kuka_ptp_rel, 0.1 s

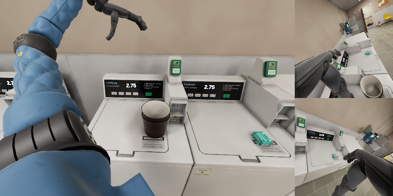R joints 146 4 -86 80 -74 98 -102, 362 57 620, 0 0 -100, 100 0 0, 96, tips 17 -13 122, 29 106 124, 6 107 125, -18 107 121. L joints 11 103 24 63 123 -90 -24, 369 616 550, 13 -25 -96, -96 21 -18, 96, tips 17 36 107, 32 -130 106, 6 -131 107, -21 -131 104. Torso joints 511. Camera 76 74 635, 49 67 -56, 80 -59 0

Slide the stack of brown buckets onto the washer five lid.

L: PTP_REL {A1 -0.39, A2 -2.93, A3 -0.08, A4 -2.70, A5 0.99, A6 -0.08, A7 -2.50}
